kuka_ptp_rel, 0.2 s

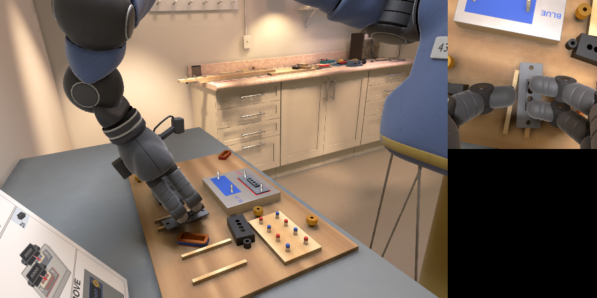R joints 114 21 -126 99 -73 39 58, 682 -125 33, -40 -8 -91, -19 98 0, 12, tips 0 -18 159, 15 17 160, -15 16 159. Torso joints 607. Camera 749 333 319, -30 -89 -36, -94 34 -6

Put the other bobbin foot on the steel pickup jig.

PTP_REL {A1 -0.17, A2 -0.20, A3 0.01, A4 -0.27, A5 0.02, A6 0.00, A7 -0.04}
GRIP(12.3)
SET_middle({middle_x 0.0, middle_y 0.8, middle_z 1.1})
